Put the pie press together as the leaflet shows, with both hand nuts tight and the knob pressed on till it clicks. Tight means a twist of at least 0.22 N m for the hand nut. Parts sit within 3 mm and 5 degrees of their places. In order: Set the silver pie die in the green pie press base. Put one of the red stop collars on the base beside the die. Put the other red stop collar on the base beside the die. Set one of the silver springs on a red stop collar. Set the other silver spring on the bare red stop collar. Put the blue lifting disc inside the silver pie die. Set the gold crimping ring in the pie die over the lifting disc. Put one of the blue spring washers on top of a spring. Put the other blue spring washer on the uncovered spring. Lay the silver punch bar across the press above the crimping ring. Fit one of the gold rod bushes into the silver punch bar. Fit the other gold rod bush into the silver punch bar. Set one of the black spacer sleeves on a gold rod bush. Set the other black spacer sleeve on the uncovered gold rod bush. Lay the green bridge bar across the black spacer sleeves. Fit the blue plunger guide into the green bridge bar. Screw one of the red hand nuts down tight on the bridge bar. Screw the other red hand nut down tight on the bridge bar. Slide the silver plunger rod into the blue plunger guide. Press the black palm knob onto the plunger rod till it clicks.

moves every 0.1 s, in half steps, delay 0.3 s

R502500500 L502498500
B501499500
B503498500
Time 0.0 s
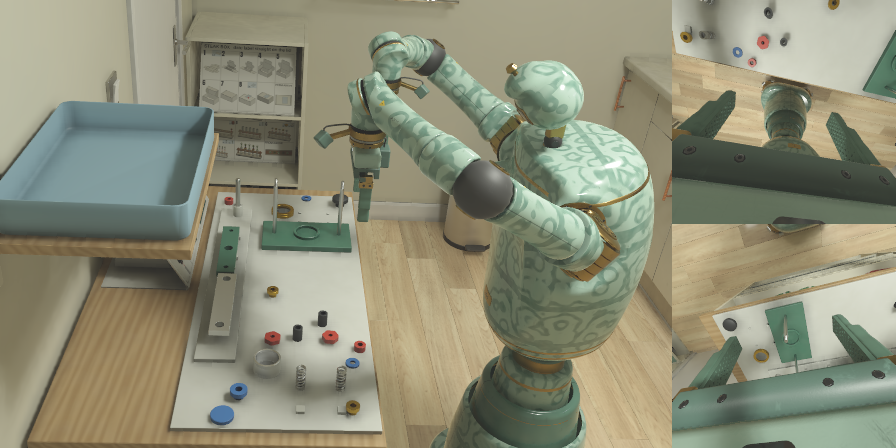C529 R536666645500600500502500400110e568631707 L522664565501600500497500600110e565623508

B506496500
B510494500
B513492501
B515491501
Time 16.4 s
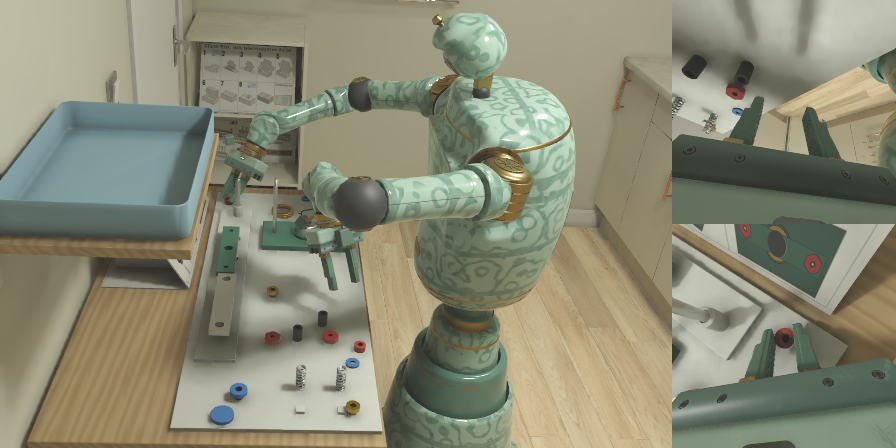C529 R443730687458579455427500568023e532669738 L520717569527589462581501559048e519641526

L525506412486506490500
L519504436488504492500e526506466
L512502458
L506500480496502498500
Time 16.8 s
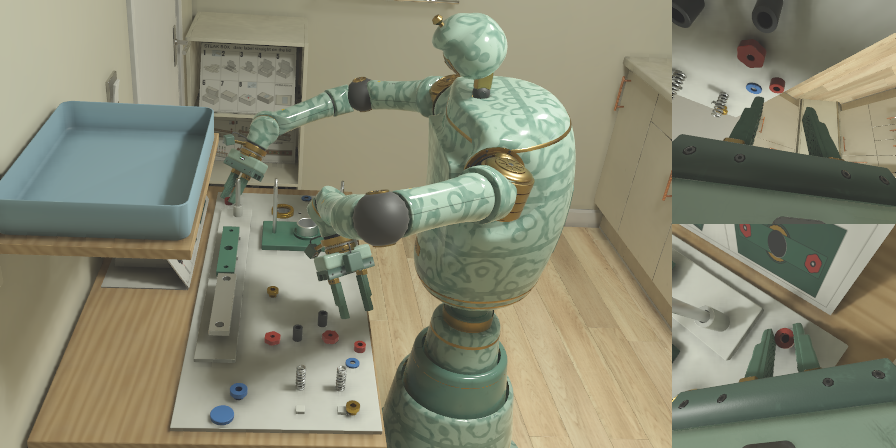C529 R443730687458579455427501568023e532669738 L526718548532582452584500555048e527641514

hold
hold
hold
R502488500
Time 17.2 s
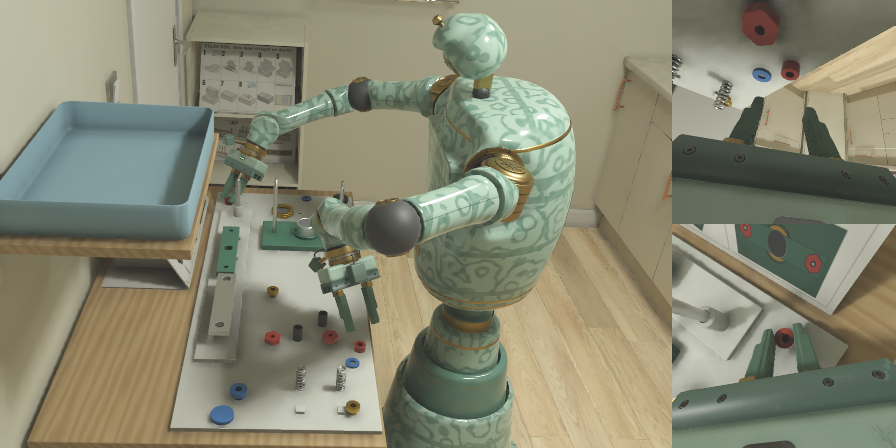C529 R443730687458579455427500568023e532669738 L528719541533579448585500553048e531642508

R502474500
R502450498
R506430494
R518416484
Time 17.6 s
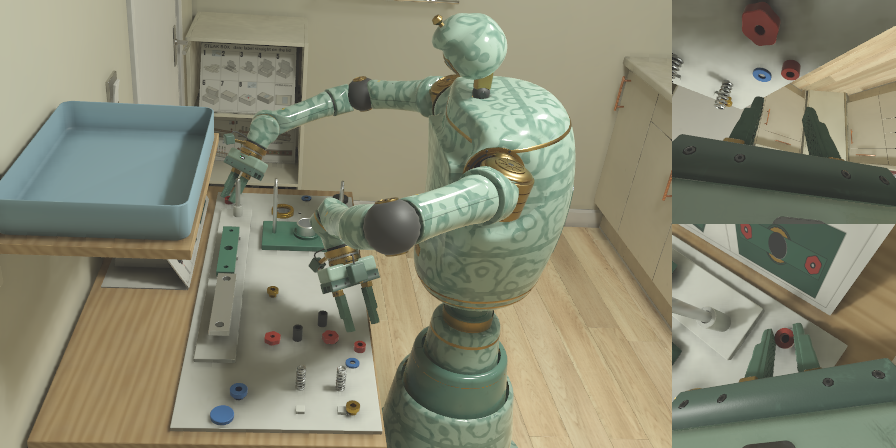C529 R443729687458579455427500568023e532669738 L528719541533579448585500553048e531642509

R532414470
R546416456
R553424447
R557428445
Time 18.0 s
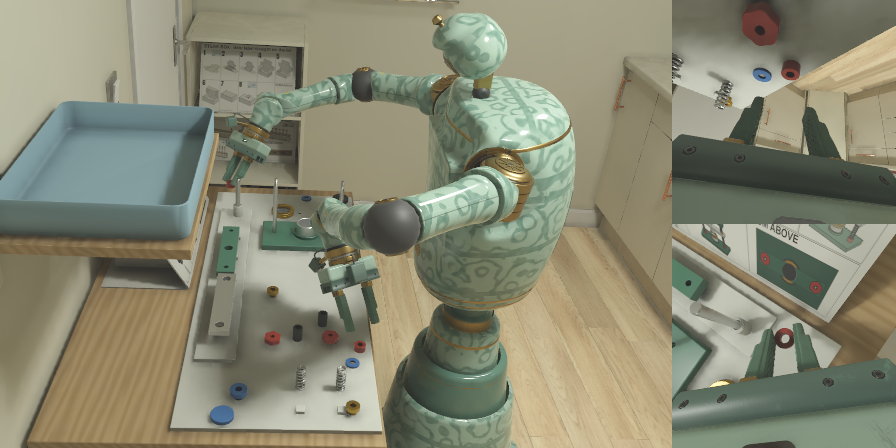C529 R445714685458579455427500568023e533663741 L528719541533579448585500553048e531642509

R559430443
R561434441
R563438437
R569448435
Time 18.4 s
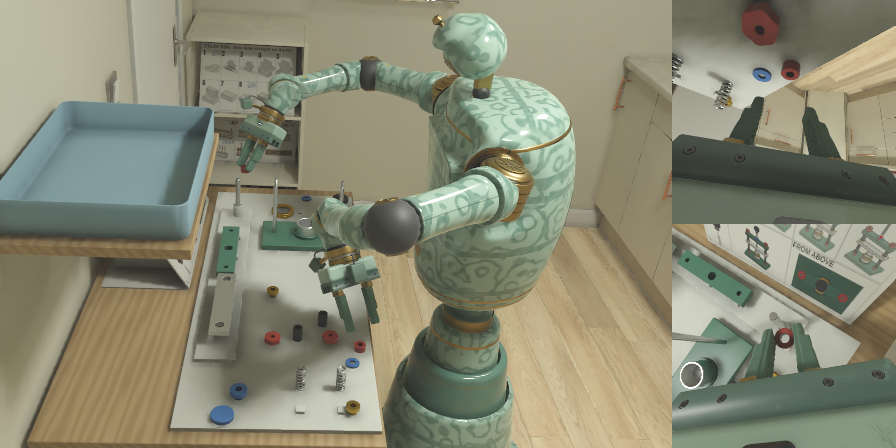C529 R456698675458579455427500568023e536656744 L528719541533579448585500553048e531642509

R571460433
R567476435
R559486443e482484486
R542492458
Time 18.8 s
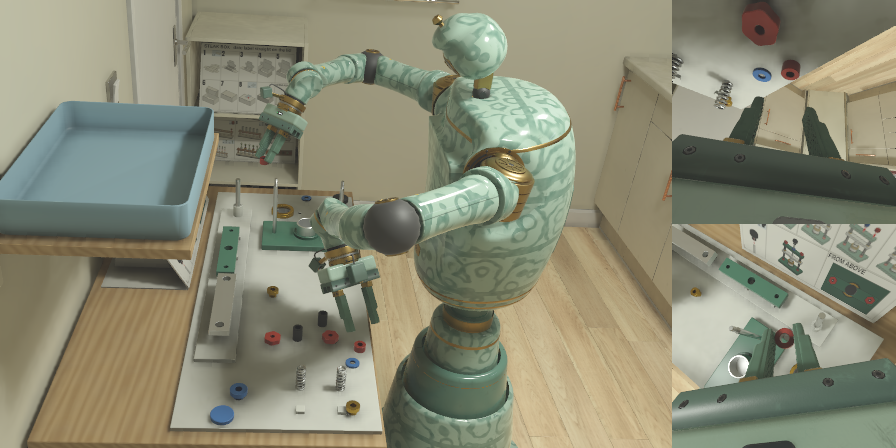C529 R469687662458579455427500569023e536651745 L528719541533579448585500553048e531642509

R528496474
R514500488
hold
hold
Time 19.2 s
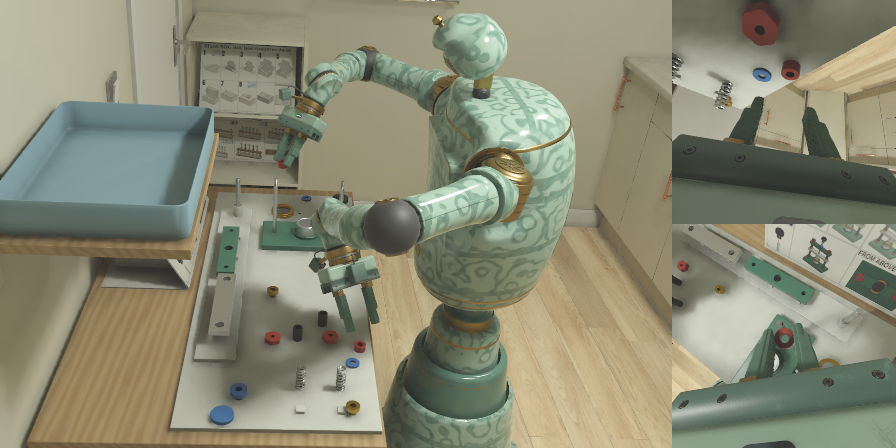C529 R480684651458579455427500568023e533648742 L528719541533579448585500553048e531642509

hold
R492500490
R484504482
R478512476
R476518476
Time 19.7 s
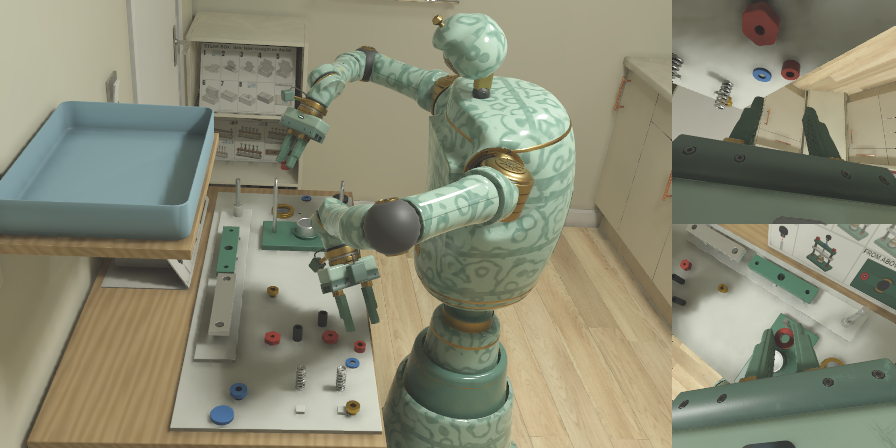C529 R481684650459579455427501568023e532649742 L528719541533579448585500553048e531642509

R486520484
R496522494
R502528500
R502534502
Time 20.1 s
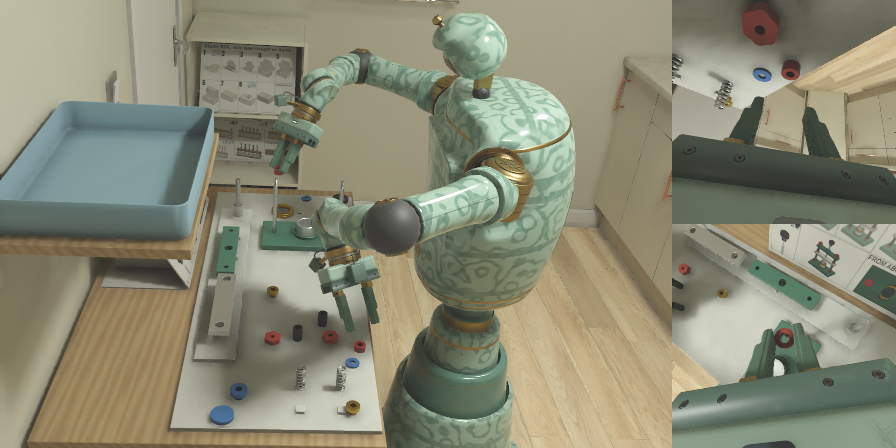C529 R477687646459579455427501568023e527650737 L528719541533579448585500553048e531642509

R500544500
R500558500
R502574500
R502584500
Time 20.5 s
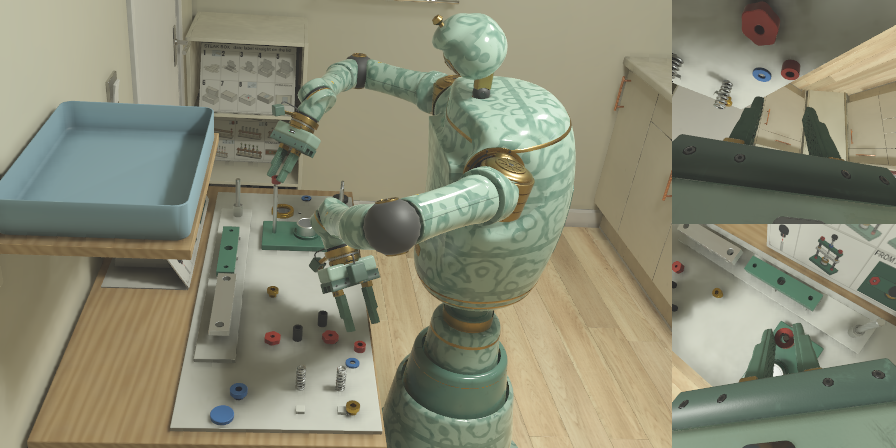C529 R476692645459579455427500568023e527653737 L528719541533579448585500553048e531642509

R504588498
R504588498
R504572498498500500500e504532494
R504558498
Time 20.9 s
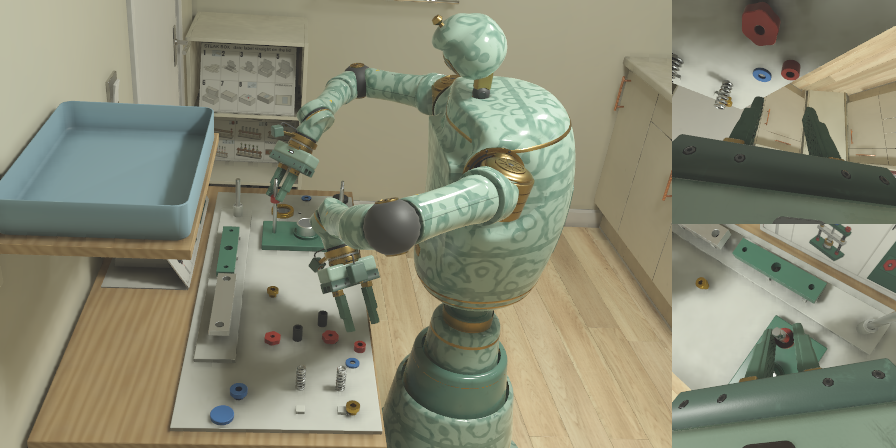C529 R476707645458579455427500568022e528660736 L528719541533579448585500553048e531642509

R504536498
R504522498500500500518
R504510498
hold
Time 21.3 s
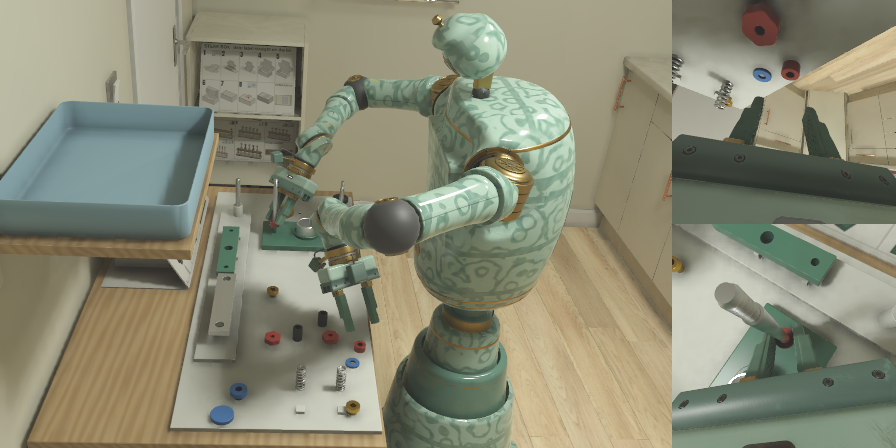C529 R476723645458579455427501568022e529668735 L528719541533579448585500553048e531642509

hold
hold
hold
hold
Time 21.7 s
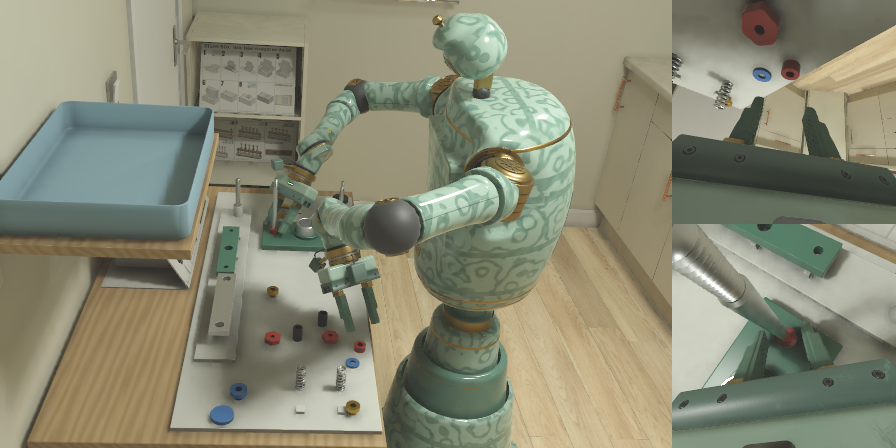C529 R476726645458579455427501568040e529670735 L528719541533579448585500553048e531642509

hold
R500498502
hold
R500498500
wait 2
R506488504 L500514500
R510474510 L502528500
R516452520502500500500 L502546498
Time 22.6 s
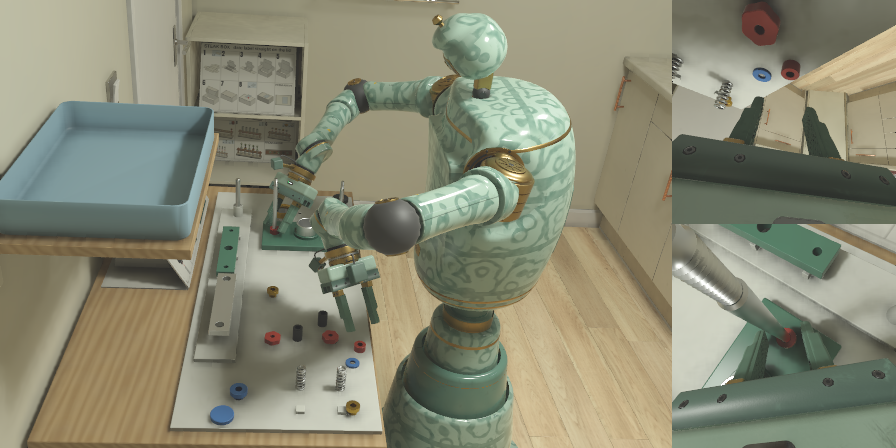C529 R476726645458579455427501568040e529669735 L528719541533579448585500553048e531642509

R520436532504498498500 L502554498
R519436556510496492500 L502544500500502500500
R513444582518492486540 L502528500500502500466
R503462598526488480540 L500512500
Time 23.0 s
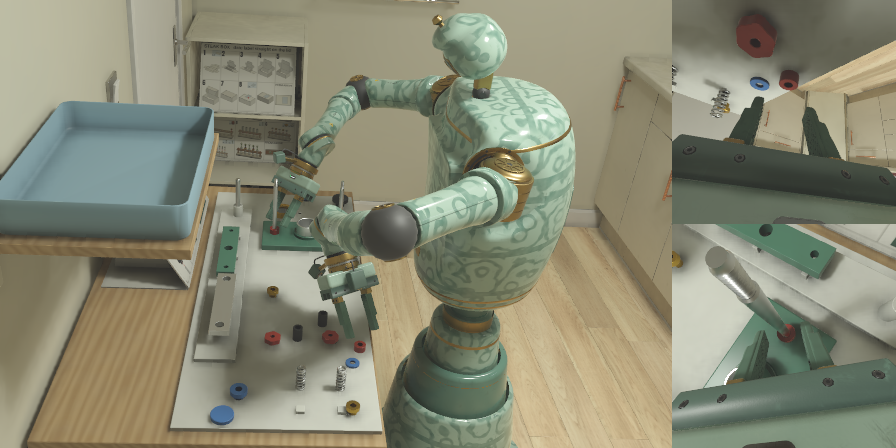C529 R478720647458579455427500568040e530666738 L528724540533578448585500553048e530646509

R495476606530486478529
R493484606532486476500
R493486610532486476500
R493484610532486476500
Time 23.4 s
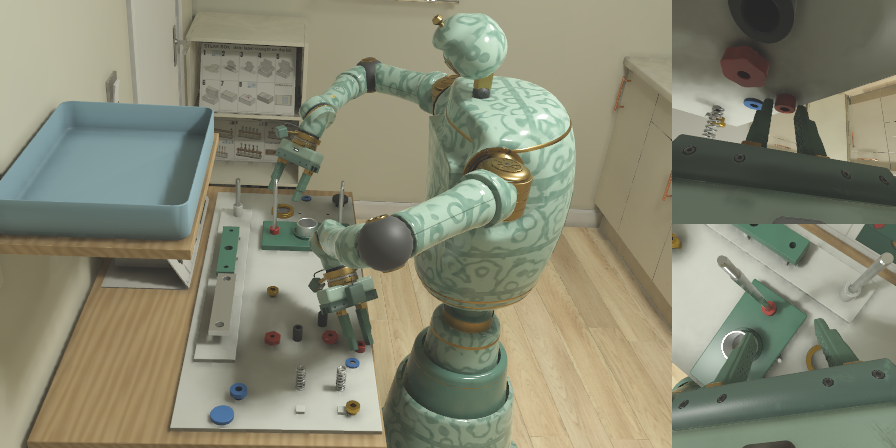C529 R480709663467587463424499564080e536656745 L528731540533578447585500552022e529651510

R493484610532486476500
R493484600530488478500e496464496
R493484588526490482500
R495486568522492486500
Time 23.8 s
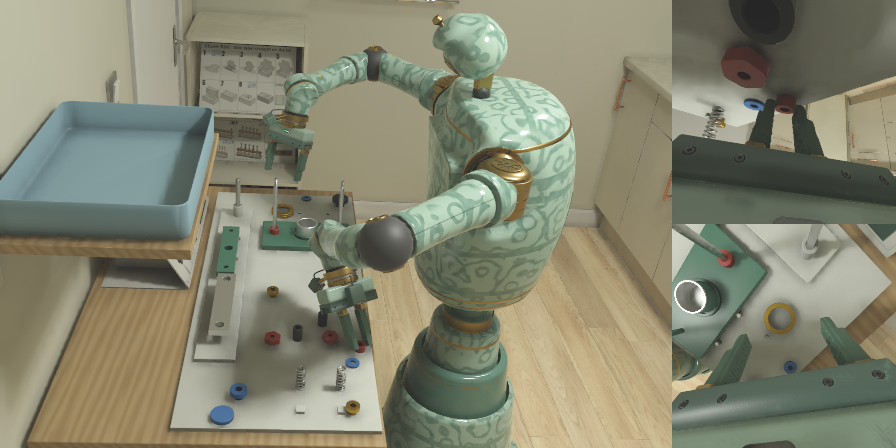C529 R479706685485597480417498556084e539649747 L528731540533578447585500552022e529651510

R498492544514494490500
R498496520
R500500506504500498500
hold
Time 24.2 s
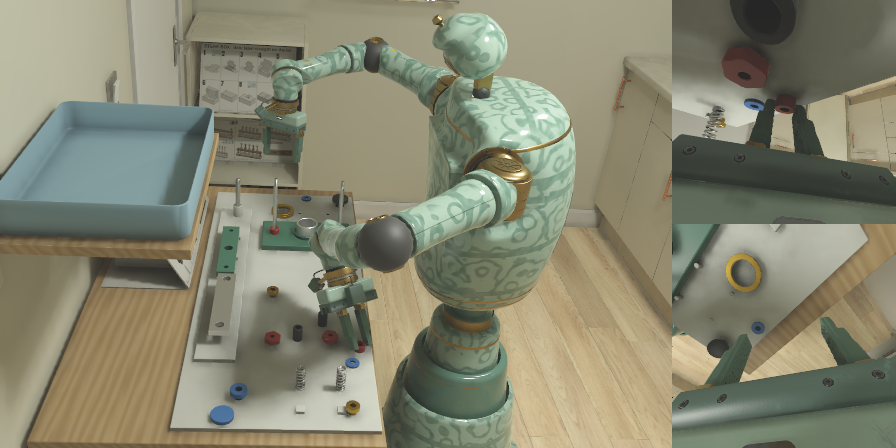C529 R478703703498600497413500549084e538643746 L528731540533578447585500552022e529651510

hold
L502488500
L502474504500498500500
L500458518500490500500
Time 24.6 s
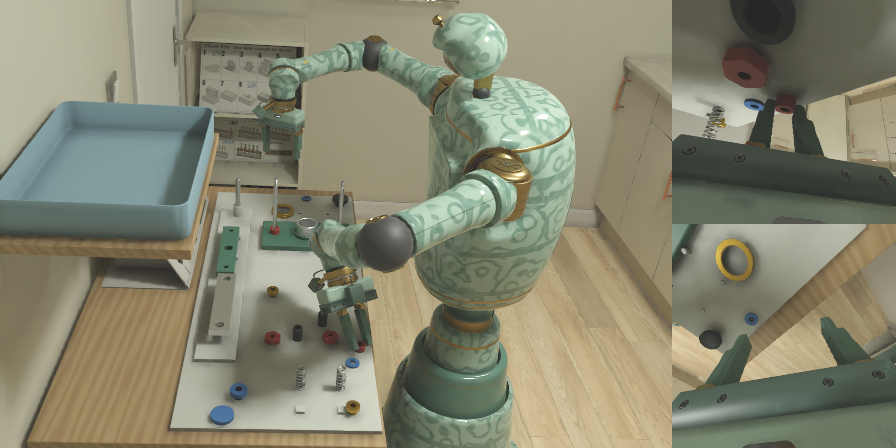C529 R478703705501600500412501548084e537642745 L528731540533578447585500552022e529651510

L500448536500480500500
R500498502 L495450564500466500500
L493456588500454498500e463470554
L491460604500448498500e463474556
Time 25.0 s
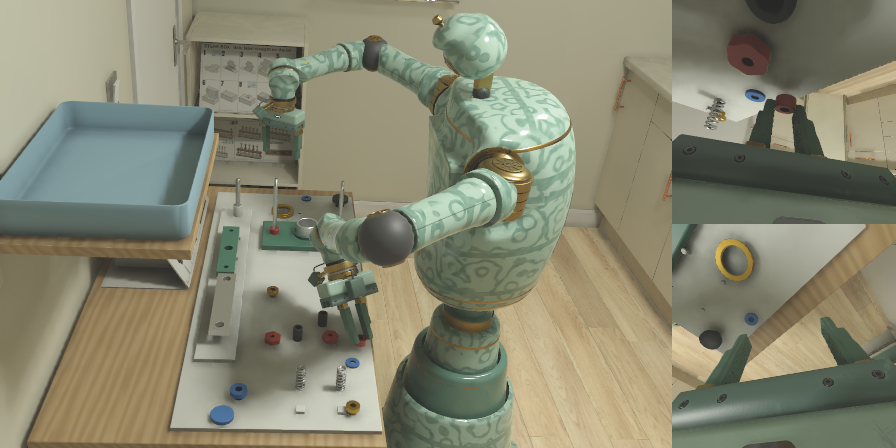C529 R478703705501600500412500548084e537642745 L528726542534579448584500555022e529647510

L493462606500446500500e469478552
L493462604502446500500
L491460604502446500500
L489460606502446500500
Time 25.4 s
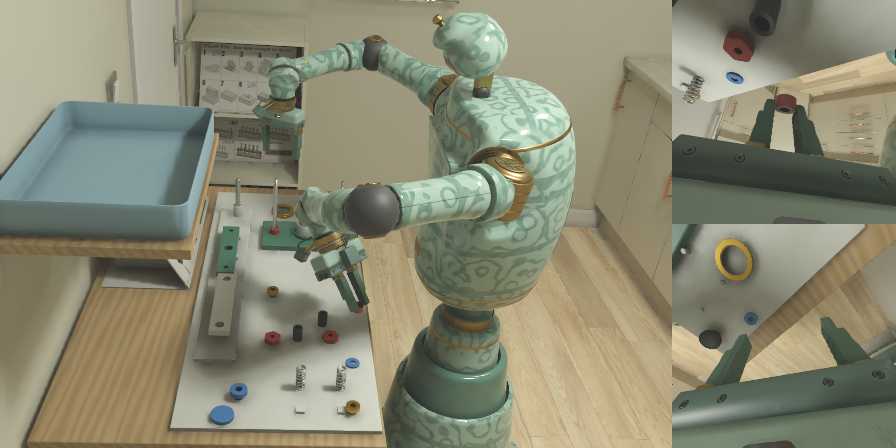C529 R477702705501600500412500548084e537642745 L526717558548578460564500577022e522640520

L489462608502446500500e484522528
L489464604502448500500e488592502
L489466594502448500500e492604498
L485464596502446500500e490560518
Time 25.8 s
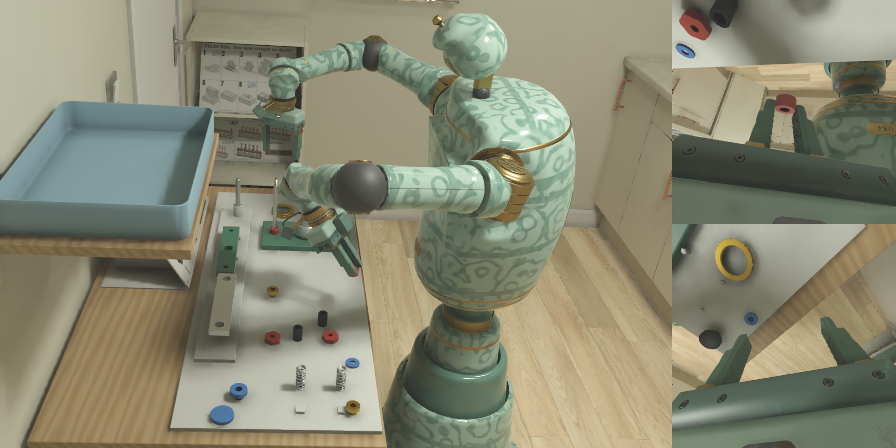C529 R477702705501600501412500548084e537642745 L524709580559578480531501595022e518635530

L485462602500446500500e488512532
L487462608500446500500
L485462606502446500500
L483462606502444500500
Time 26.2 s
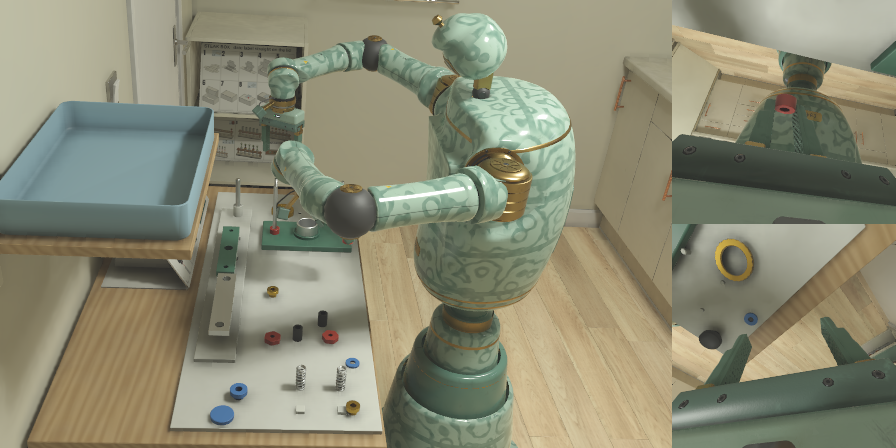C529 R477702705501600501412500548084e537642745 L521701601562578503494500600022e515649533

L481460604502444502500
L481462598502448502500
L483466590502454502500
L487474568502464500500
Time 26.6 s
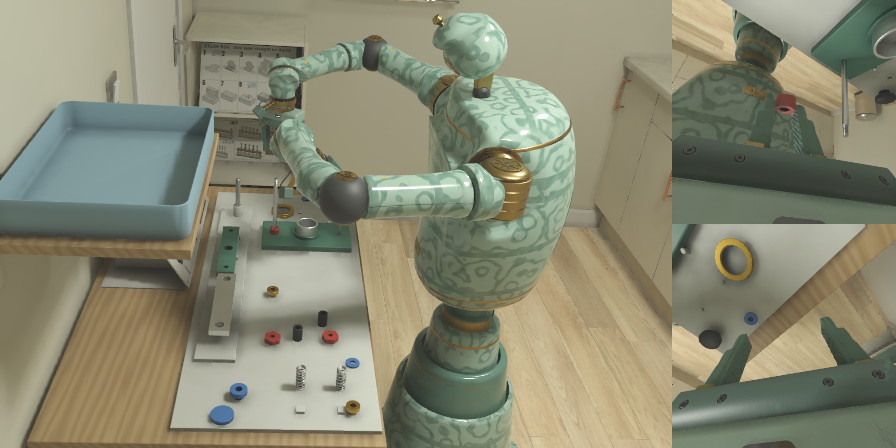C529 R477703705501600501412500548084e537642745 L518693623557578525457502590022e512646541

L492484544502476500500
L496492522502488502500
L500496508502496502500
L500498500
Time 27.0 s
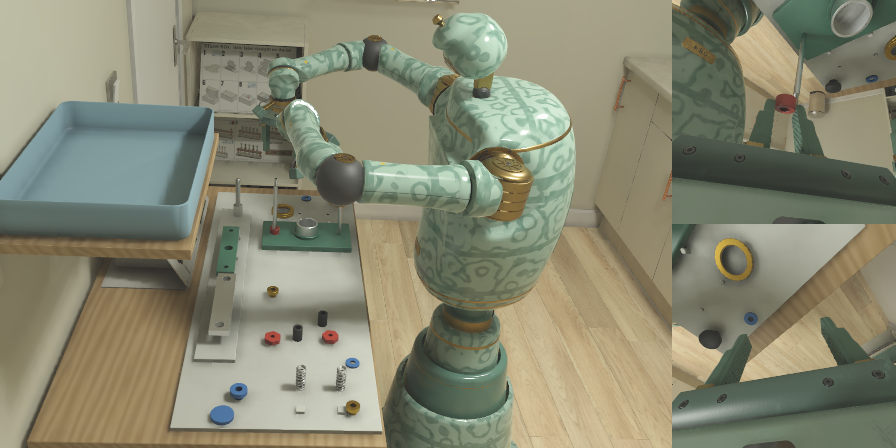C529 R477703706501600500412500548084e537642745 L515686641546579542431502573022e511641549

L500500498
hold
hold
L510502508
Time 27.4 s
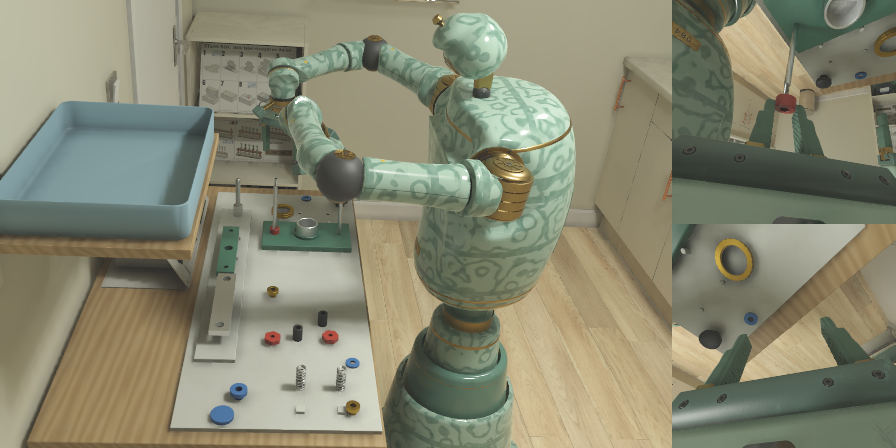C529 R477703705501600500412500548084e537642745 L514685644543578545427500569022e511641549

L518504518
L524512526500500498500
L522518526
L514522516
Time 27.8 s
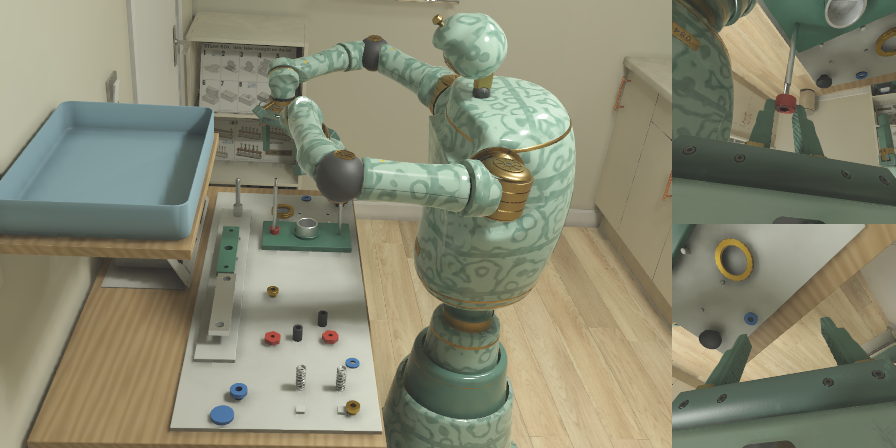C529 R477702705501600500412500548084e537642745 L515686645543578545427500569022e511641550

L506522504
L502528500
L500534500
L500546500
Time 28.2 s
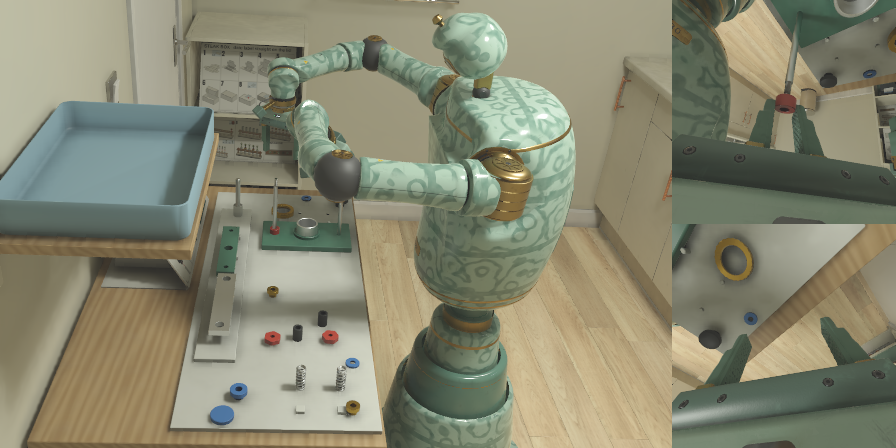C529 R477703706501600500412500548084e537642745 L518690649544578545427501569022e510643554

L502556500
L502570500
L500582498
L500590500
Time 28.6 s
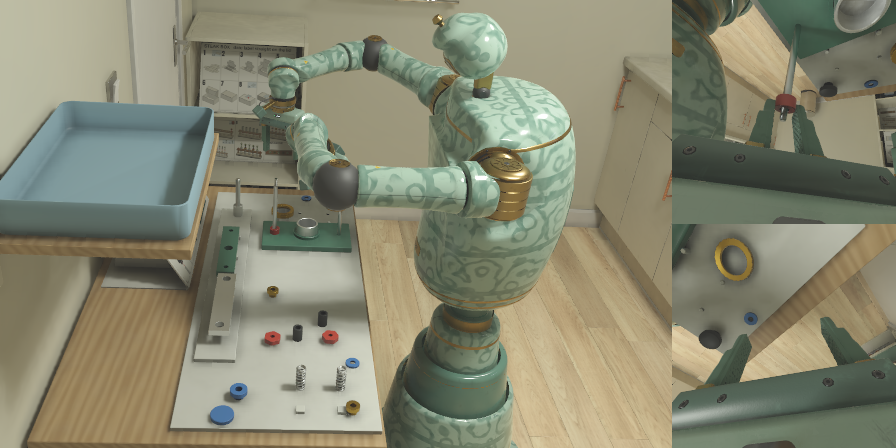C529 R477703705501600500412500548084e537642745 L519698649544578545427501569022e510647554

L502588500
L502574500
L500558498
L500538500
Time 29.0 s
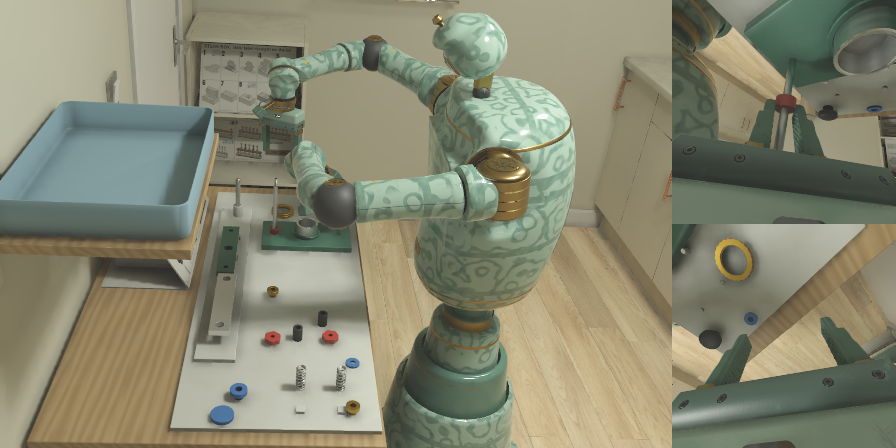C529 R477703705501600500412500548084e537642745 L519715649544578545428501569022e510657555

L500522500500498500518
hold
L500502498
hold
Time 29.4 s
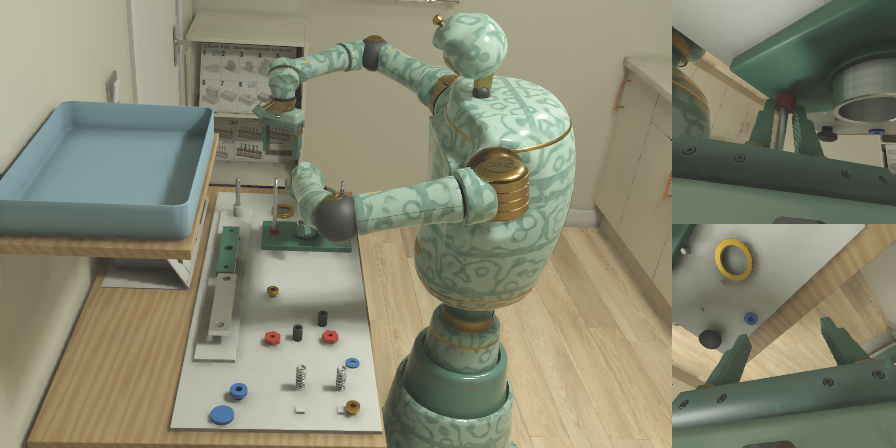C529 R477702705501600500412500548084e537642745 L519726649544578545427501569023e512666556

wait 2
L496490494
L488478484
L480464462500506502500
L477458440500512502505
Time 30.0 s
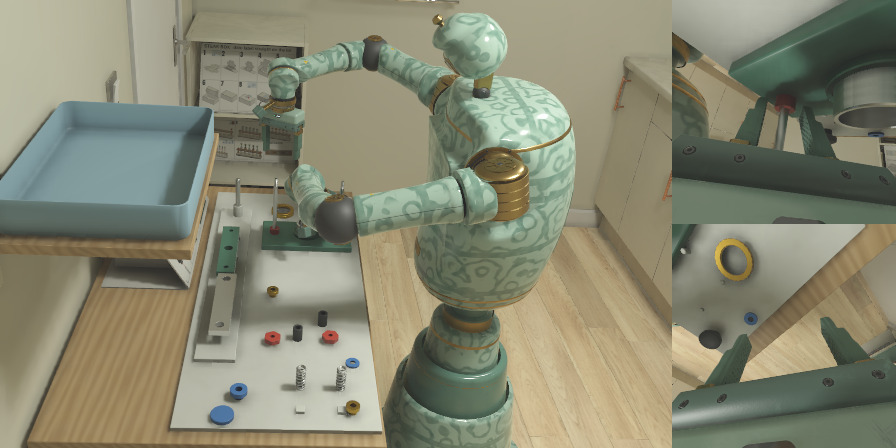C529 R477703705501600500412500548084e537642745 L519727649544578545427501568040e512666556

L485466412500524500500
L499480390500534500497
L507490380500542502500
L507492376500544502500
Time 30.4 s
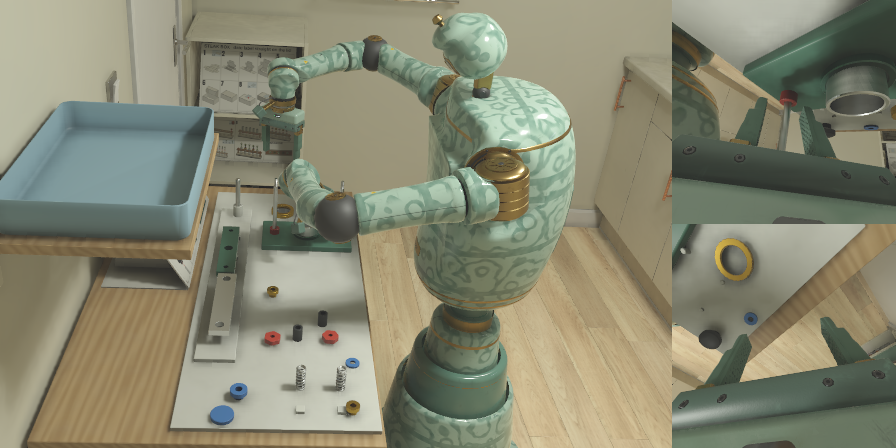C529 R477703705501600500412500548084e537642745 L515721642544578544429500571045e512662550

L507494376500544500500
L507494376498544500500
L509492376498544500500
L507492376498544500500
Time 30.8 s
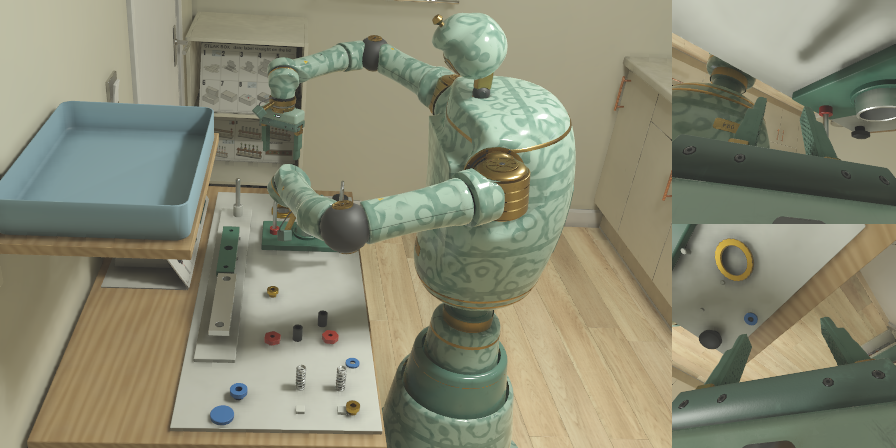C529 R477703705501600500412500548084e537642745 L515718618553579531450499587042e515660536

L507494374498544500500
L505494374498544502500
L505494376498544502500
L503492376498544502500
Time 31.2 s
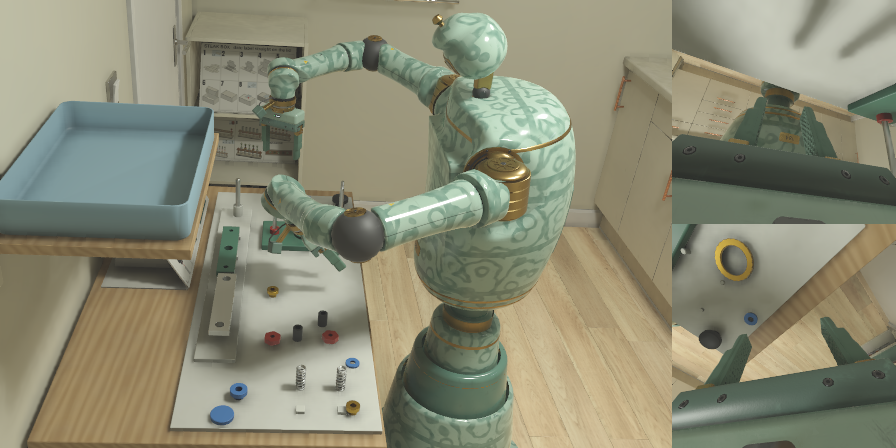C529 R477703705501600500412501548084e537642745 L516717593559579514478499598042e520656524

L505492374498544500500e541490448
L503492374498544500500
L503494376498544500500
L501492376498542502500
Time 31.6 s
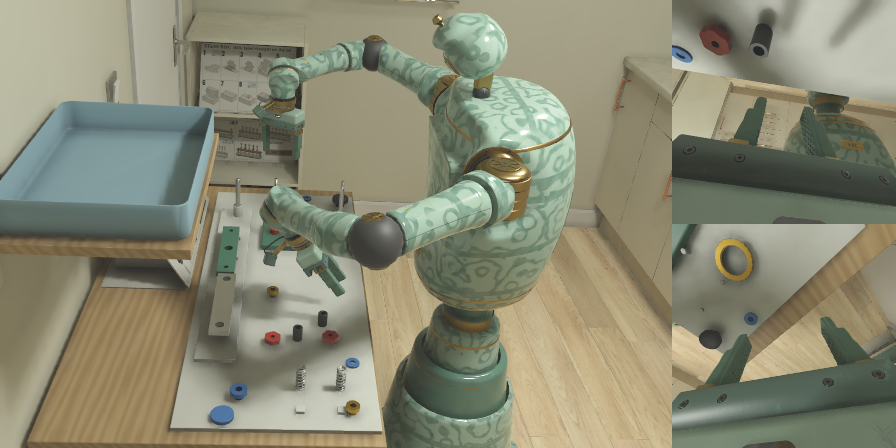C529 R477703705501600500412501548084e537642745 L517715567559580496509498600042e527652513

L501492376498542502500e550478457
L501492376498544502500e554476459
L501492384498542500500e556484461
L501492396498536500500e552490467
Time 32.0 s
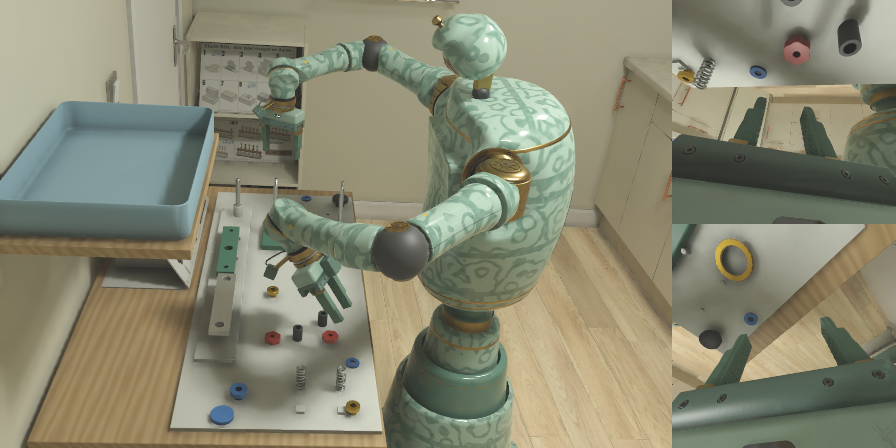C529 R477702705501600500412500548084e537642746 L518714542555581479538499593042e537650503

L501496424498526500500e536494478
L500496452498518502500
L500498478498510500500
hold
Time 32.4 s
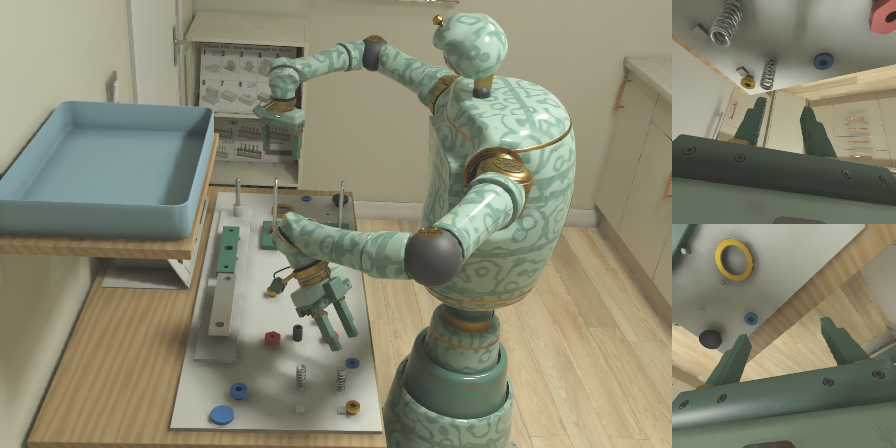C529 R477703705501600500412500548084e537642745 L518712518546582465562499579042e548647495

L500500498
hold
hold
L502508500
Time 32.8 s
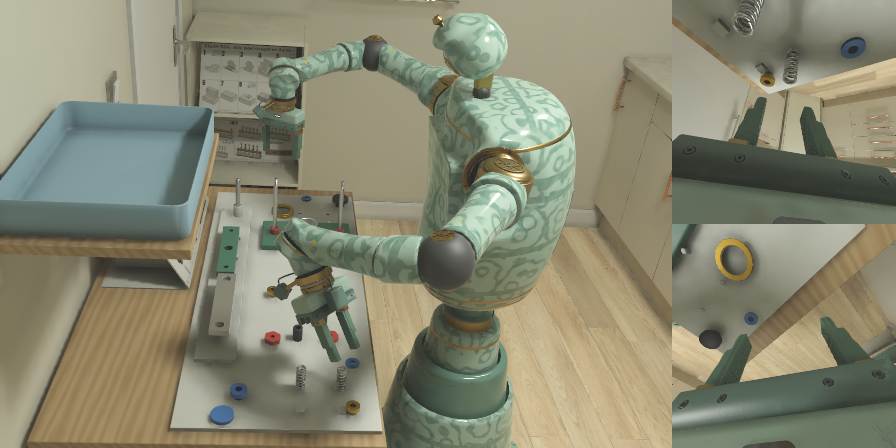C529 R477702705501600500412500548084e537642745 L518712512543581461568499573042e551647493

L502518500
L502532502
L502542502500502502500
L502542500
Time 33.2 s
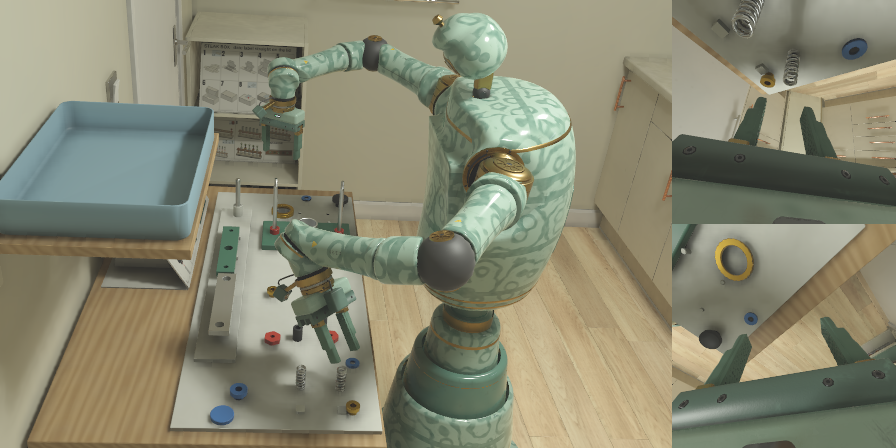C529 R477702705501600500412500548084e537642745 L518713511543581461568500573042e551647493

L500536500
L500526500
L500516500
L500506500
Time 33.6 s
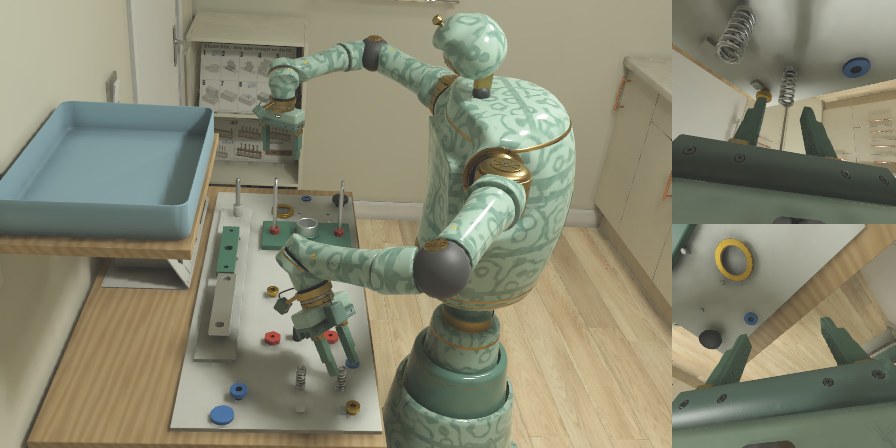C529 R477702705501600500412500548084e537642745 L518721511542581460569500573042e550651493

L502502500
hold
L502500500500500500467
hold
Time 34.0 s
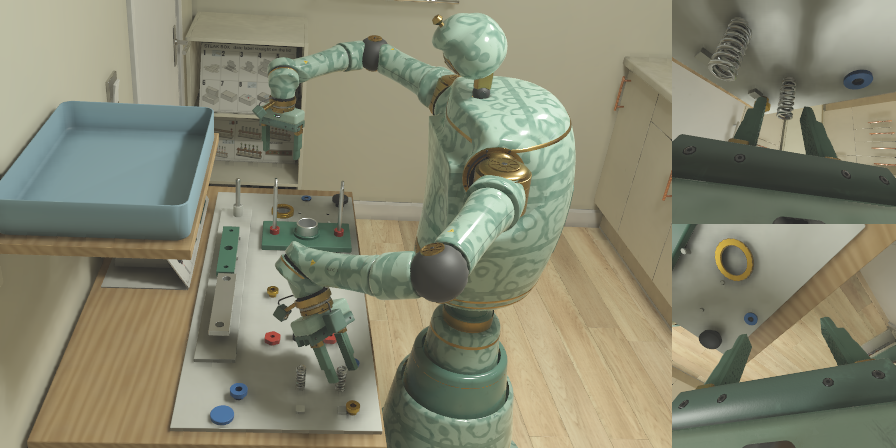C529 R477702705501600500412500548084e537642745 L518725511542582460569500573042e550653494

hold
hold
hold
hold
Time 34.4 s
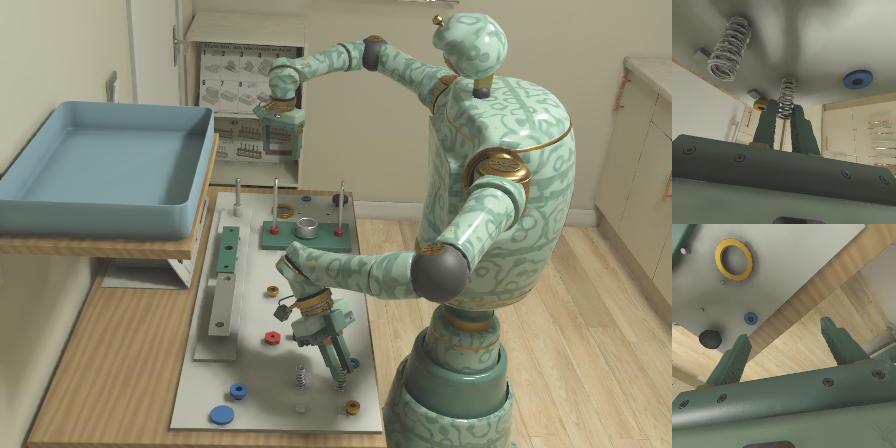C529 R477702705501600500412500548084e537642745 L518725512542582460569500573017e550653494

L500486500
L500468500
L502440500
L502422506500496498500
L504426536500486498500
L505446570500472498500
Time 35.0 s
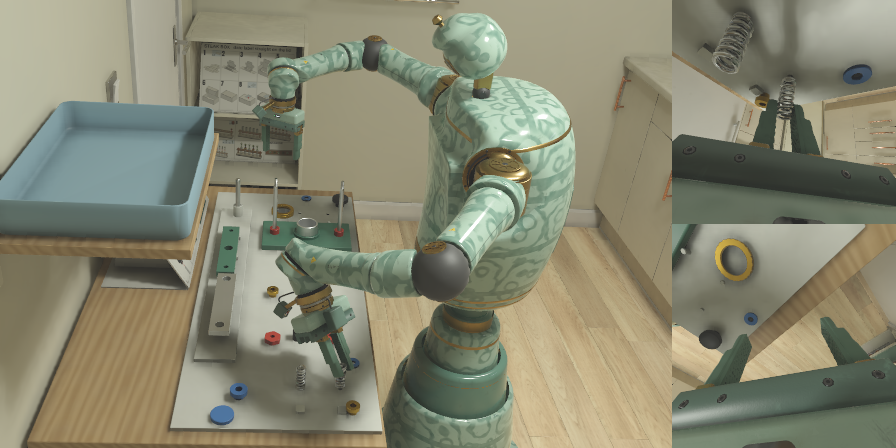C529 R477703705501600500412500548084e537642745 L518722512542582460569500573017e550652493

L507472598500462498500
L507492614500454498500
L509500622500452498500
L507496624502452500500e450496541
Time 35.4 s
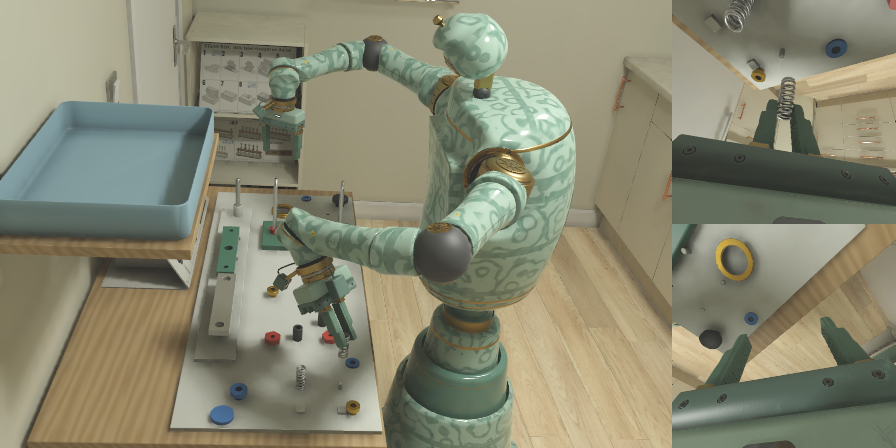C529 R477702705501600501412500548084e537642745 L519708518545582465561500579017e548643495

L505488626502454500500e454496542
L503484624502454500500
L501478622502456500500
L499472622502458500500
